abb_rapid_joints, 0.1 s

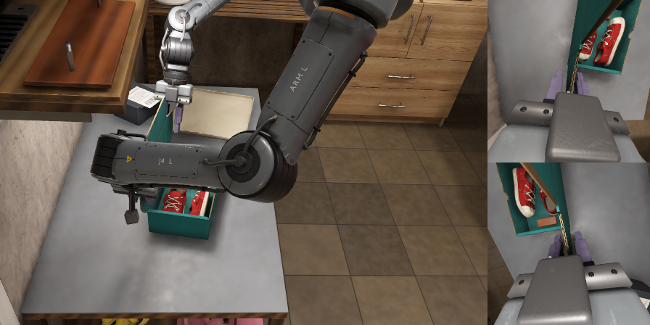R joints 7 42 -44 97 -47 -28 19, 339 -155 160, 12 42 -90, 98 -22 3, 26. L joints 29 31 -56 76 -62 -19 4, 400 114 160, -7 -43 -90, -98 22 -3, 26. Torso joints 680. Base. Camera 314 908 964, -13 -74 -66, -99 11 8
T_ROB_R: MoveAbsJ [6.6,41.8,-44.3,97.2,-47.2,-28.4,18.8], vmax, fine, tool0;
T_ROB_R: g_MoveTo 25.8;
T_ROB_L: MoveAbsJ [28.5,30.9,-55.7,76.3,-62.2,-19.2,3.9], vmax, fine, tool0;
T_ROB_L: g_MoveTo 25.7;
Set_torso [679.7];
Set_base [0.0,0.0,0.0];

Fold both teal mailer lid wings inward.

T_ROB_R: g_MoveTo 0.0;
T_ROB_L: g_MoveTo 0.0;
Set_base [-0.1,0.0,0.0];
